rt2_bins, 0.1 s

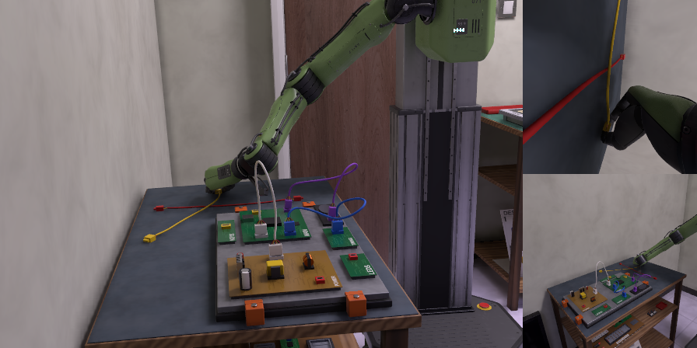R 114 -698 794, -82 -11 -55, 14 -99 0, 5, tips 15 32 124, 15 60 125, 6 44 64, -10 43 56. Base. Camera 1671 -613 1271, -96 3 -27, 4 100 -5

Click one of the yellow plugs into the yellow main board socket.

0 128 128 131 128 128 128 255 128 128 128 128 128 128 128 128 128 128 128 128 128 128 128
